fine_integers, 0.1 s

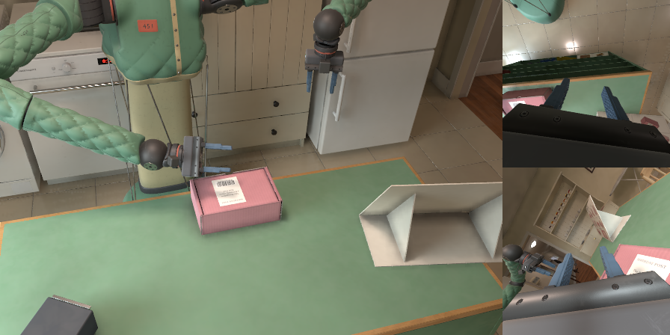R 757 75 196, 39 92 3, 65 -24 -72, 50. L 577 424 259, 1 -1 -100, 36 93 0, 60. Base. Camera 1786 -201 1092, -72 24 -66, 30 95 3
75699,7525,19636,-15833,-2930,-9121,4989,57712,42372,25876,5762,30747,-66,6043,0,0,0

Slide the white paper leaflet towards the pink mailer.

78566,12610,18727,-15570,-4647,-9599,4989,57995,42150,25956,5854,30830,-10,6043,-5,20,19
